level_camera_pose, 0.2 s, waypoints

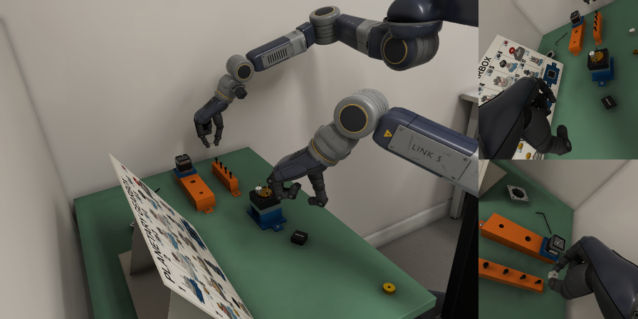R -130 494 1044, 0 100 1, -97 0 -26, 3, tips 15 33 125, 16 57 126, 6 44 68, -10 41 60, -21 39 55. L 75 436 616, 0 100 0, 87 0 -49, 27, tips 16 -18 107, 16 -76 108, 6 -44 74, -10 -40 66, -22 -39 60. Base. Camera 607, -4 47 88, 100 9 0
R468623511500600501403500474003t500500500i500500500m500500500r500500500l500500500 L519609404500600500587500451027t500500500i500500500m500500500r500500500l500500500 B500500500

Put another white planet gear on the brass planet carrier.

R474617501500600500404500471000t501506499i500494498m500500501r500500501
